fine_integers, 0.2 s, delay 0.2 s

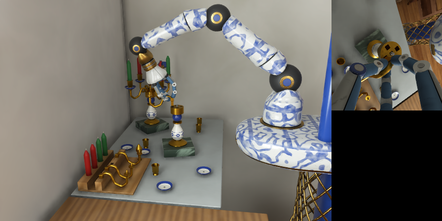R 515 -57 1051, -43 -19 -88, -65 75 15, 5, tips 0 -6 146, 16 8 147, -7 3 147. Base. Camera 258 1178 1395, 21 -93 -30, -98 -21 -3
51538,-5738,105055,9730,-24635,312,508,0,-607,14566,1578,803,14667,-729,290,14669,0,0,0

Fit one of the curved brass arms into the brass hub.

51389,-5676,103884,9736,-24572,292,0,0,-298,14420,533,293,14138,231,117,14201,3,15,2
